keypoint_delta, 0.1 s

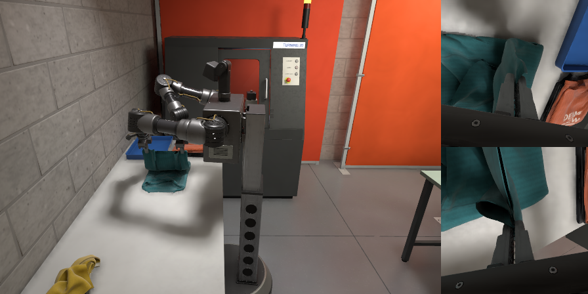R -229 737 1682, 1 92 40, 3 -40 92, 4. L -451 738 1689, 1 91 41, 2 -41 91, 4. Base. Camera 934, 0 39 92, 100 -1 0

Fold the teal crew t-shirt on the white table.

R502500504501497504501501496 L503500507501497503500501495 B500500501
